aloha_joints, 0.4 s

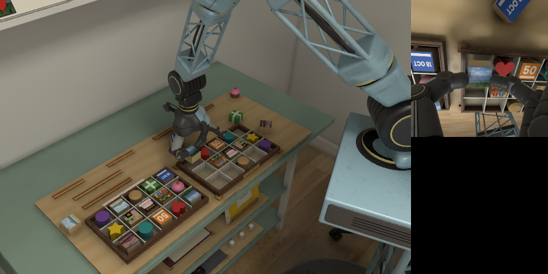R joints -20 43 -25 120 32 24 80, 609 -30 81, -1 -7 -100, -32 -95 8, 34, tips 0 -29 158, 30 115 164, 0 27 161, -30 115 164. Torso joints 558. Base. Camera 170 917 987, 30 -72 -63, -92 -40 2
[-0.349, 0.748, -0.441, 2.092, 0.558, 0.426, 1.388, 0.22, 0.000, -0.029, 0.158, 0.030, 0.115, 0.164, 0.000, 0.027, 0.161, -0.030, 0.115, 0.164, 0.558, 0.000, 0.000, 0.000]

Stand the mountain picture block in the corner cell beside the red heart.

[-0.365, 0.758, -0.457, 2.089, 0.567, 0.438, 1.425, 0.20, 0.000, -0.028, 0.157, 0.030, 0.115, 0.164, 0.000, 0.025, 0.160, -0.030, 0.115, 0.164, 0.558, 0.000, 0.000, 0.000]
